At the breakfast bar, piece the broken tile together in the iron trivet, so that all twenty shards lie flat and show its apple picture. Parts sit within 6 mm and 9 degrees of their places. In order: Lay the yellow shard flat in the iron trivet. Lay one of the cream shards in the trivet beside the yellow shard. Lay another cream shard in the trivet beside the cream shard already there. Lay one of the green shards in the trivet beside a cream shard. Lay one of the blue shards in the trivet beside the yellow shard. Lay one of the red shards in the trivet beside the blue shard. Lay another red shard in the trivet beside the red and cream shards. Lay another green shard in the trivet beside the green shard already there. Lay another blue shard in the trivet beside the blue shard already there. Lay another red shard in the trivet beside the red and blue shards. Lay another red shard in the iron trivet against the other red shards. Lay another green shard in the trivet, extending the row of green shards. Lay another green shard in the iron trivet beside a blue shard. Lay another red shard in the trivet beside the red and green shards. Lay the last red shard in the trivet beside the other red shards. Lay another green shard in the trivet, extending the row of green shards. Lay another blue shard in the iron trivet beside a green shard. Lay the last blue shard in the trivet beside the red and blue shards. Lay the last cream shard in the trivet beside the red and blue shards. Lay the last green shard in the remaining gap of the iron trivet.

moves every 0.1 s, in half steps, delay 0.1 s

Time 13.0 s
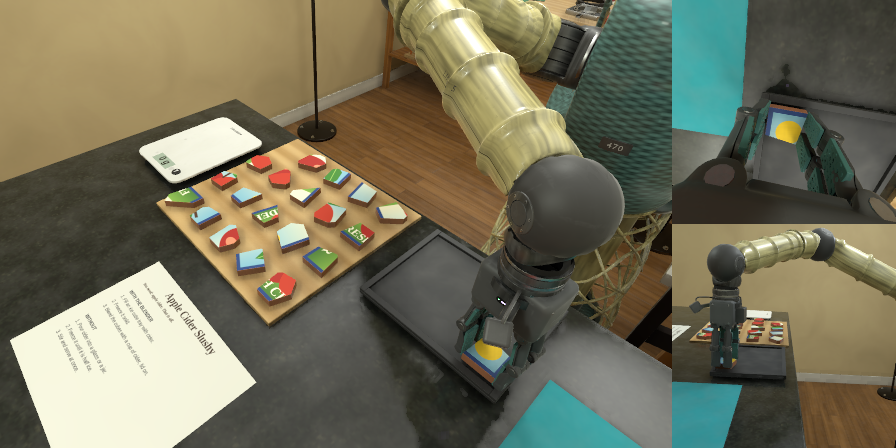C543 R552617320500600500442500582046e536541437

R500508498
R500504496
R502500494
hold
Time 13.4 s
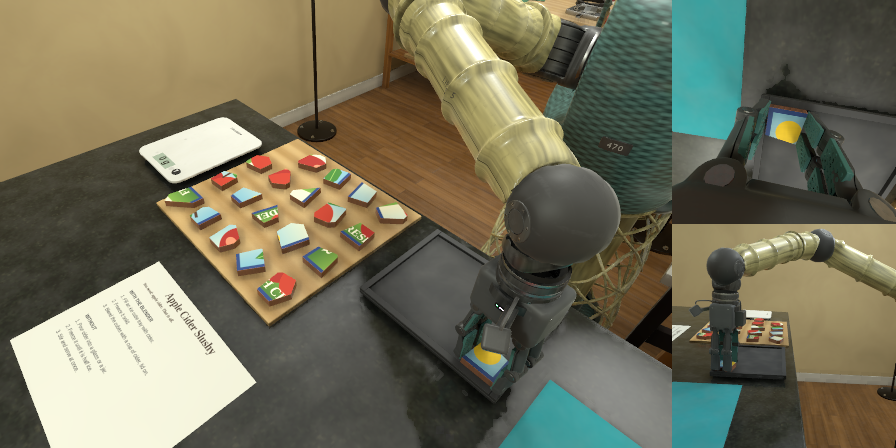C543 R552618319501600500442500581046e536541437

R500500498
hold
hold
R500500500500500502510
R500500500500500502508
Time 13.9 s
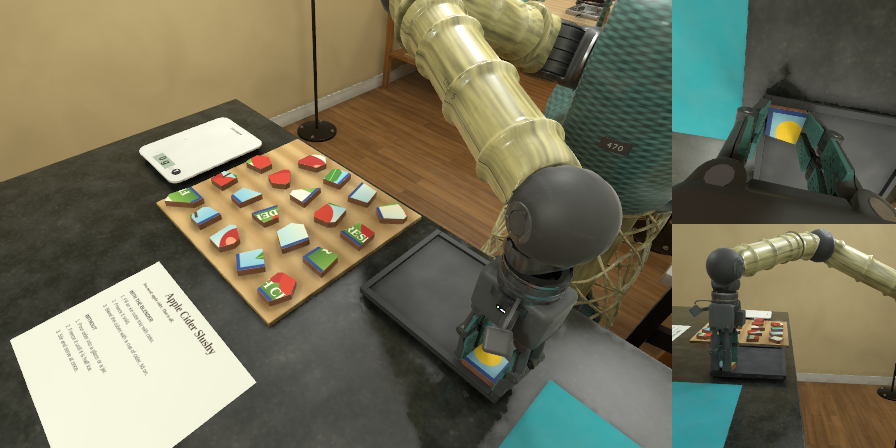C543 R552618319501600500442500581046e536541436

hold
hold
R500500500
hold
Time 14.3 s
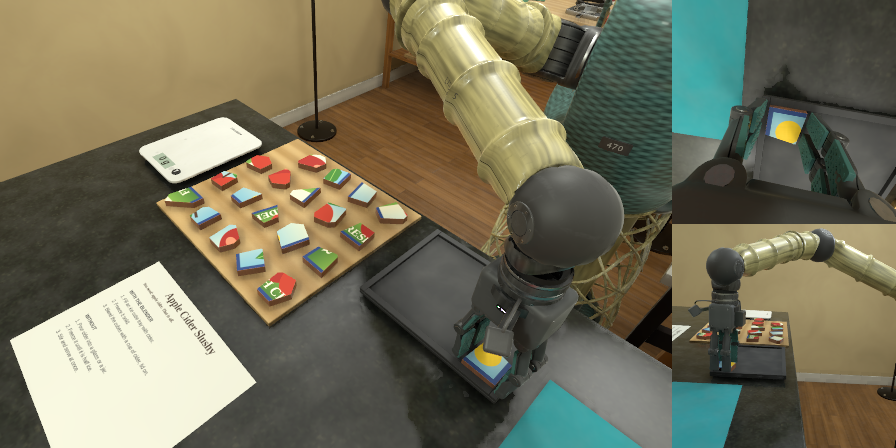C543 R552618319500600500442500581054e536541436

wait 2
R494484506
R483472515
R454470540500504500500e472492547
R425478566500506500500e455496572
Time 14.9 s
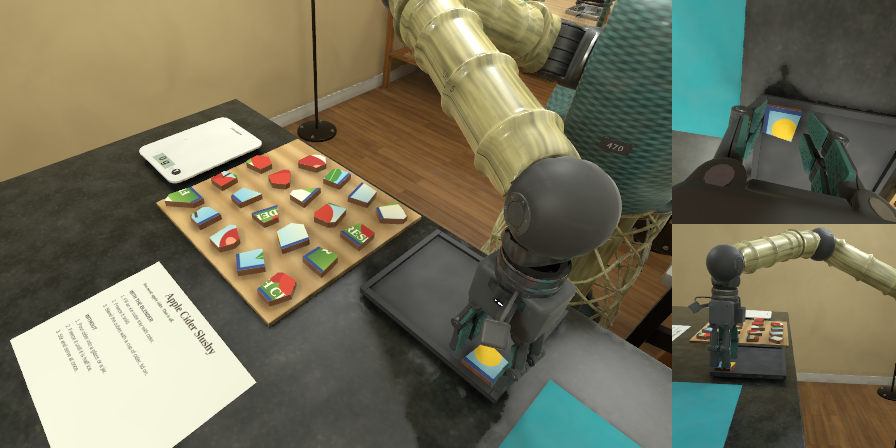C543 R550615321500600500442500581054e534539441

R406488580500506498500e450498586
R404494585500506498500e452500588
R406494582500506500500e456504586
R406494580500506502500e462506584
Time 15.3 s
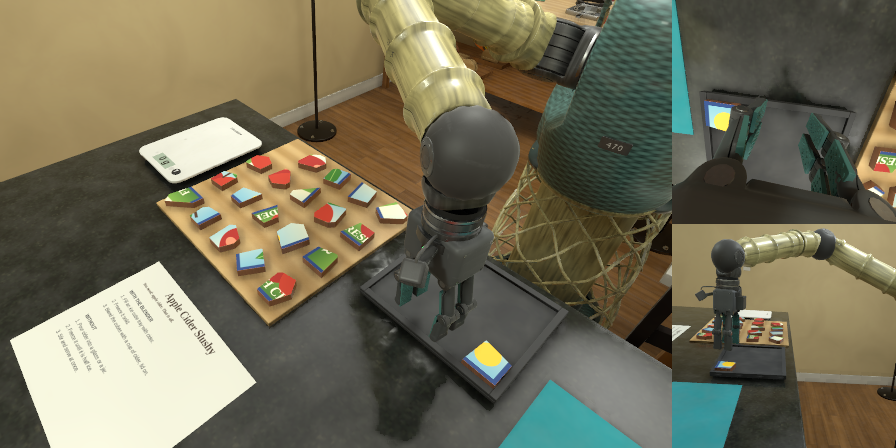C543 R528612341500600499446501584054e524539461

R406498582502506500500e466508582
R404500583502506500500e470510579
R404500583502506500500e472512579
R406502582500506500500e474516577
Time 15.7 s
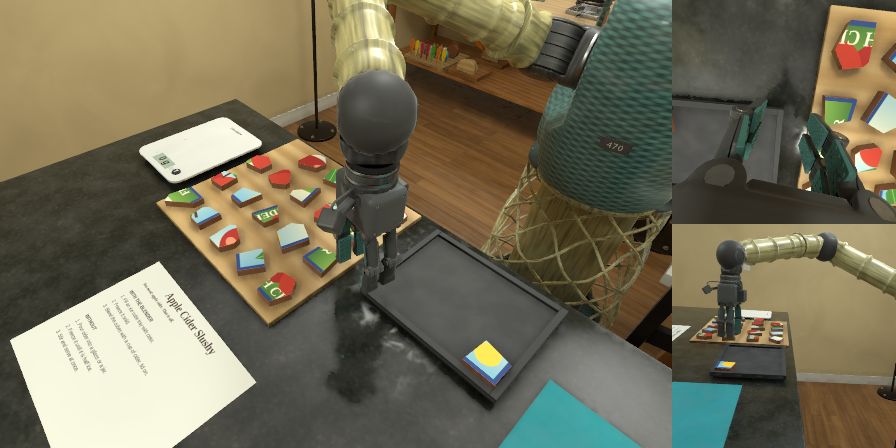C543 R510612357500600499450501586054e517542479

R406504580500506502500e477516575
R410508578502506502500e481520567
R433510559502506500500
R458514538
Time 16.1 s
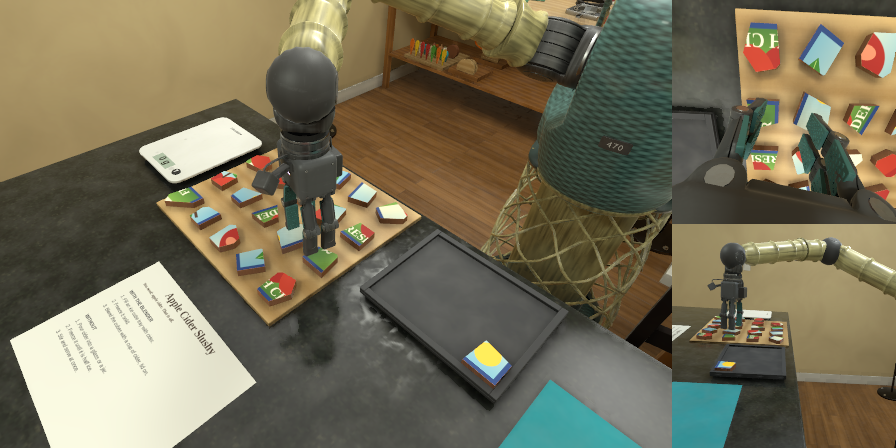C543 R489614376501600500454501589054e513546493

R481510517
R494506504
hold
R502502498
